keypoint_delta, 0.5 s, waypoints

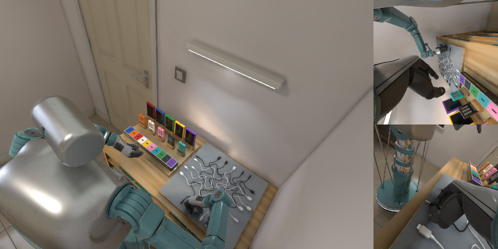R 116 1033 383, -15 97 -21, -82 0 58, 0, tips 18 35 106, 19 55 108, 6 44 74. L -170 819 601, 60 62 51, -65 0 76, 16, tips 15 -25 124, 15 -69 125, 6 -44 74. Base. Camera 1843, 6 71 70, 100 -9 0

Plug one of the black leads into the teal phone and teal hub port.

R500499499504499495497499501t503523485i505479484m500500495 L501500500496501504502501497t500500501i500500500m500500500 B500500500
